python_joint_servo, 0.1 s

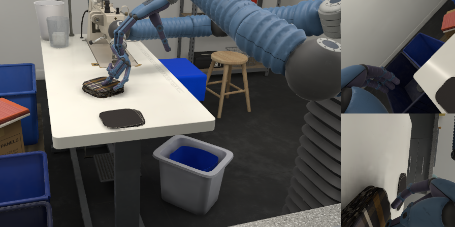R joints 68 61 -59 79 130 -68 -131, 839 -457 790, 60 37 -71, -48 87 4, 20, tips 17 18 145, 23 80 142, 5 26 78, -8 23 71. L joints 99 11 -75 91 55 -96 73, 778 -153 1006, 0 0 -100, -100 0 0, 116, tips 15 27 139, 23 -111 142, 6 -111 142, -11 -111 137. Torso joints 241. Camera 1030 868 1307, -29 -86 -43, -95 29 5
right.servo_j([1.192, 1.073, -1.034, 1.375, 2.262, -1.195, -2.288])
right.gripper.move(0.020)
right.move_thumb(0.017, 0.018, 0.145)
right.move_index(0.023, 0.080, 0.142)
right.move_middle(0.005, 0.026, 0.078)
right.move_ring(-0.008, 0.023, 0.071)
left.servo_j([1.733, 0.196, -1.303, 1.585, 0.954, -1.682, 1.270])
left.gripper.move(0.116)
left.move_thumb(0.015, 0.027, 0.139)
left.move_index(0.023, -0.111, 0.142)
left.move_middle(0.006, -0.111, 0.142)
left.move_ring(-0.011, -0.111, 0.137)
torso.move(0.241)

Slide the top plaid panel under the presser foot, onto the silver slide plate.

right.servo_j([1.206, 1.078, -1.062, 1.387, 2.243, -1.175, -2.293])
right.gripper.move(0.019)
right.move_thumb(0.018, 0.018, 0.144)
right.move_middle(0.005, 0.025, 0.078)
left.servo_j([1.730, 0.197, -1.305, 1.585, 0.953, -1.680, 1.271])
torso.move(0.243)
